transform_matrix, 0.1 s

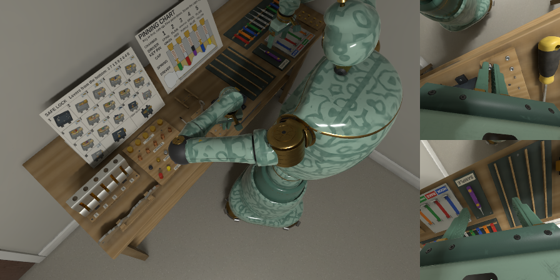R 370 -305 1048, 0 0 -100, 17 99 0, 83. L 315 122 897, 0 0 -100, 64 77 0, 8. Base. Camera 28 653 1950, 25 -37 -89, -78 -63 4
right matrix: -0.985 0.172 -0.002 0.370 0.172 0.985 -0.003 -0.305 0.001 -0.003 -1.000 1.048; gripper: 0.083
left matrix: -0.771 0.636 -0.001 0.315 0.636 0.771 -0.001 0.122 0.000 -0.001 -1.000 0.897; gripper: 0.008
base: 0.000 0.000 0.000

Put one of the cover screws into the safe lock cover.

right matrix: -0.985 0.172 -0.001 0.370 0.172 0.985 -0.003 -0.306 0.001 -0.003 -1.000 1.048
left matrix: -0.856 0.516 -0.006 0.318 0.516 0.856 0.001 0.109 0.006 -0.002 -1.000 0.925; gripper: 0.007
